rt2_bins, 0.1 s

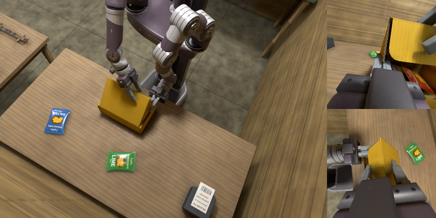R 428 102 197, 13 60 -79, 95 14 26, 59. L 423 179 125, 99 10 7, 11 -99 -2, 6. Base. Camera 778 423 1114, -37 -17 -91, -58 81 8

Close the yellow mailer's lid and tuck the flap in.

0 125 127 130 127 129 128 99 128 128 128 128 128 128 243 128 128 128
